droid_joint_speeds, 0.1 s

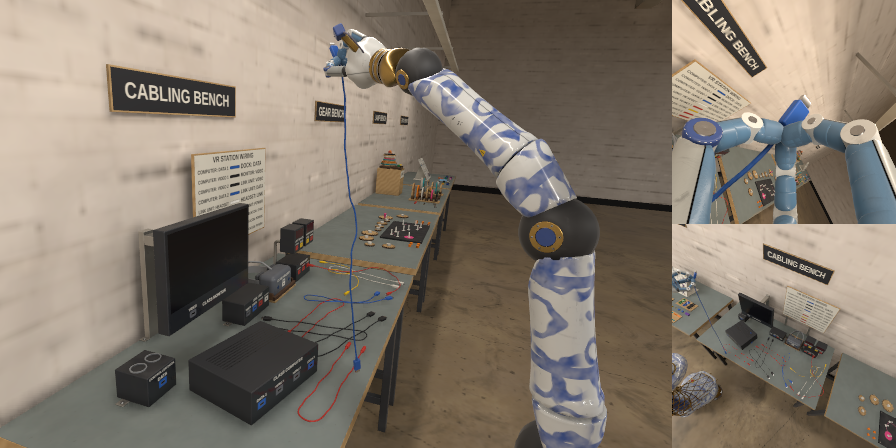R joints 18 3 -8 52 151 -28 -96, 526 -286 827, 76 -62 17, -61 -61 50, 0, tips 0 -9 134, 4 3 132, -8 6 134. Torso joints 529. Base. Camera 233 584 702, 29 -92 -24, -95 -32 6

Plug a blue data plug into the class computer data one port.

[-0.33, 0.03, 0.18, -0.09, -0.52, -0.30, 0.40, 0.83, 0.000, 0.000, 0.000, 0.000, 0.000, 0.000, 0.000, 0.000, 0.000, 0.000, 0.000, 0.000, 0.00]
